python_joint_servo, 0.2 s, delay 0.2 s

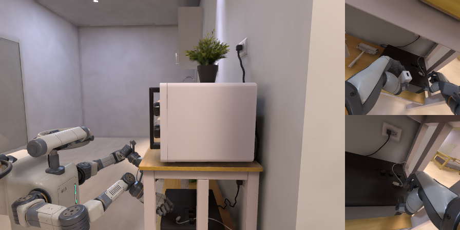R joints 96 22 -86 98 -135 80 -80, 555 15 526, 31 25 -92, 93 -27 24, 17, tips 17 25 106, 17 69 108, 6 44 75, -10 40 67, -22 39 60. L joints 85 74 -57 130 68 -66 113, 462 157 615, 40 -71 -58, -84 -54 8, 24, tips 15 -26 124, 23 -65 125, 6 -65 125, -10 -42 56, -22 -42 51. Torso joints 18. Camera 720 -820 1067, -15 98 -12, 99 15 0
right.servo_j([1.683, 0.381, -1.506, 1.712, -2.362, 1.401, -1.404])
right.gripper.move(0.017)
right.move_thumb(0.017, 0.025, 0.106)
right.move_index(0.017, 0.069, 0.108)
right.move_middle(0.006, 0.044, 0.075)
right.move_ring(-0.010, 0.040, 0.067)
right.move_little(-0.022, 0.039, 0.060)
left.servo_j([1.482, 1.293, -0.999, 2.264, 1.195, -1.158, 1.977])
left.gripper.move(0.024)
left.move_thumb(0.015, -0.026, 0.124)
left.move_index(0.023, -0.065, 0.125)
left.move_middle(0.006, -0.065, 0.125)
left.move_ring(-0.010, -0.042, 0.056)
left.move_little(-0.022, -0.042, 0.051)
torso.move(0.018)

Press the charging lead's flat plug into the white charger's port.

right.servo_j([1.674, 0.253, -1.499, 1.385, -2.289, 1.324, -1.521])
right.move_index(0.016, 0.069, 0.108)
right.move_little(-0.021, 0.039, 0.059)
left.servo_j([1.511, 1.358, -0.947, 2.183, 1.470, -1.137, 1.724])
left.gripper.move(0.009)
left.move_thumb(0.018, -0.055, 0.113)
left.move_index(0.022, -0.051, 0.120)
left.move_middle(0.006, -0.050, 0.119)
left.move_ring(-0.010, -0.042, 0.057)
